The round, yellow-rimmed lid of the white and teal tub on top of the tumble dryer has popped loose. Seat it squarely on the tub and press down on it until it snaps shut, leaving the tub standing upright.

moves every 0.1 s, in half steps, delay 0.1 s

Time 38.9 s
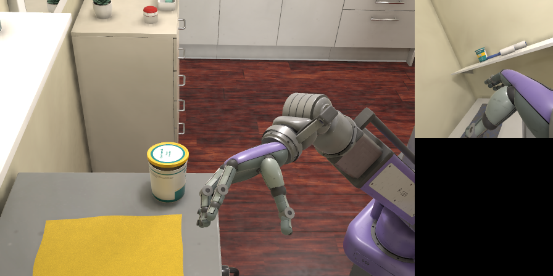C539 R520627360497541409403476492093t515490622i521603619m504605623r487605619l472601598e563634418

hold
Rt507504501i500503499m500501500
Rt534523501i501509496m500510498r500504498
Rt556553489i503523487m500522492r498514493l497504497
Rt552579469i505530479m500531485r497523486l494509493
Rt517588454i504527478m501530481r496529478l491515487
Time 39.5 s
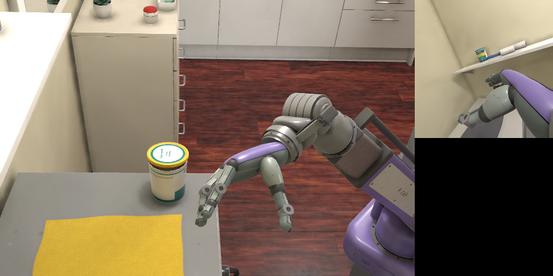C539 R520627360497541409403476492082t560522620i523619612m504620619r487614616l470604597e563634418

Rt487568460i503515485m501520485r497521483l491515485
Rt479537478i501503497m500511491l495506493
Rt486512495i500495506m500504497r499505494l498502498
Rt497496507i498458523m500482514r500495505l500498502
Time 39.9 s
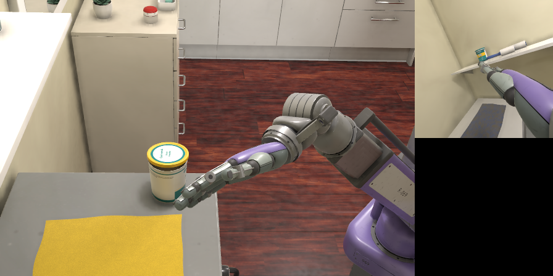C539 R520627360497541409403476492025t560602575i526637596m504646601r483639596l461618585e563634418

Rt496483516i495413508m500425520r502450523l502479515
Rt487473522i494406481m501392488r506403506l511438515
Rt475470519i494434458m501406459r508401473l517420490
Rt480479512m501452458r502434455l516433469
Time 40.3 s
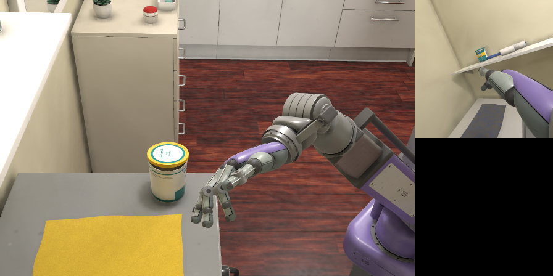C539 R520627360497541409403476492000t552582594i521546601m505556614r492570616l468579604e563634418

R499498502t487489505r500475463l512469468
Rt497495501i500498493m500497491r502495486
Rt499497500m500499493r501499497l502499495
R494508517500506500500i500500498m500499494r501499497l501499496
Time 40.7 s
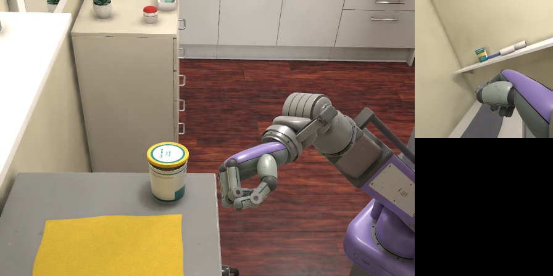C539 R519627360497541409403476492000t535567602i519531575m505529578r491527573l480530570e563634418

R484520542501516498500t499499500r500499497l502499494
R471532566503526495500l501500496
R463540583504534493500t499500500r500500498l501500497
R457544591504538493500r500500498l501500499
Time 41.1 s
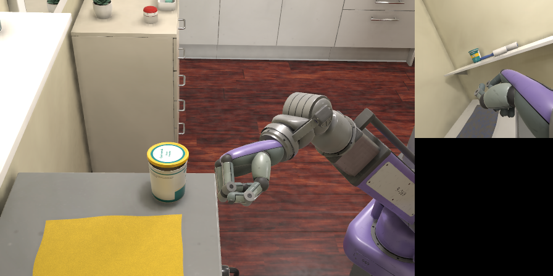C539 R514633372485542411403478507000t535565601i518532574m505529574r492526570l481529565e565638423

R455546595503540495500
R455546595503538495500i501500500
R455546595504538493500
R456544593504538493500t499500499
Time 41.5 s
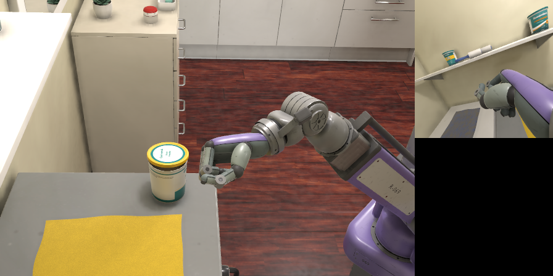C539 R504642391464545418407482531000t536565602i519532574m505529574r492526569l481529564e566645431

R455544595504540493500
R454544596501540494500i500500501
R456544597501538494500
R459544597501538494500
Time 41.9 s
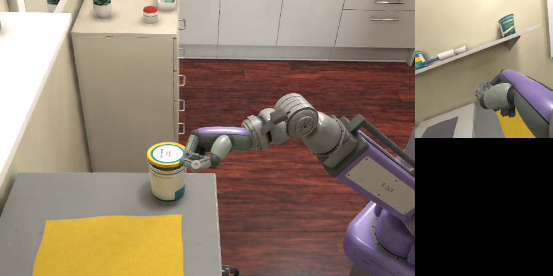C539 R495651410447547430417485553000t536565600i518532574m505529574r492526569l481529564e564650436

R460544598501538494500
R462544596501538494500
R464544600500538493500
R468542600500538493500
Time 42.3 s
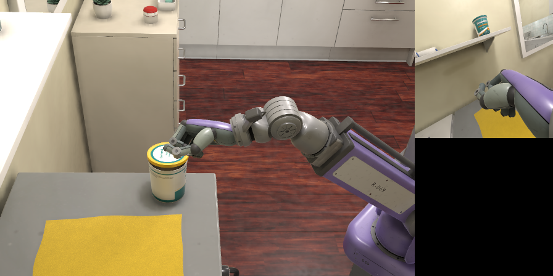C539 R488659427435550443429488570000t536565600i518532575m505529574r492526569l481529564e560656442

R472542602500540493500
R474544602500540493500
R477546601500540493500
R482546602500540493500i500501501
